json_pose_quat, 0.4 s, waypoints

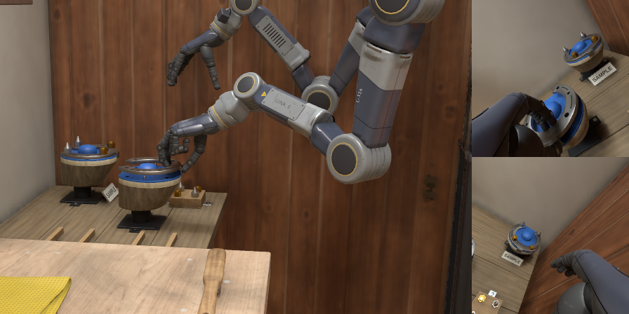R 563 -217 297, 4 4 -100, 100 -2 4, 96, tips 15 -12 123, 21 106 124, 4 106 125, -13 107 122, -28 104 102. L 539 5 140, 26 3 -97, -96 -9 -26, 23, tips 16 -33 124, 23 -71 125, 7 -71 125, -10 -43 56, -22 -42 51. Base. Camera 142 1397 501, 18 -96 -23, -98 -19 2
{"right": {"position": [0.563, -0.217, 0.297], "rotation": [0.001, -0.715, -0.699, -0.026], "gripper": 0.096, "thumb": [0.015, -0.012, 0.123], "index": [0.021, 0.106, 0.124], "middle": [0.004, 0.106, 0.125], "ring": [-0.013, 0.107, 0.122], "little": [-0.028, 0.104, 0.102]}, "left": {"position": [0.539, 0.005, 0.140], "rotation": [0.100, -0.734, 0.666, -0.084], "gripper": 0.023, "thumb": [0.016, -0.033, 0.124], "index": [0.023, -0.071, 0.125], "middle": [0.007, -0.071, 0.125], "ring": [-0.010, -0.043, 0.056], "little": [-0.022, -0.042, 0.051]}, "base": [0.000, 0.000, 0.000]}

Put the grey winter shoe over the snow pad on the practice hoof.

{"right": {"position": [0.562, -0.217, 0.297], "rotation": [0.000, -0.715, -0.699, -0.027]}, "left": {"position": [0.539, 0.005, 0.133], "rotation": [0.103, -0.734, 0.666, -0.086], "gripper": 0.008, "thumb": [0.019, -0.065, 0.109], "index": [0.021, -0.052, 0.119], "middle": [0.006, -0.053, 0.118], "ring": [-0.010, -0.044, 0.056], "little": [-0.021, -0.041, 0.051]}}
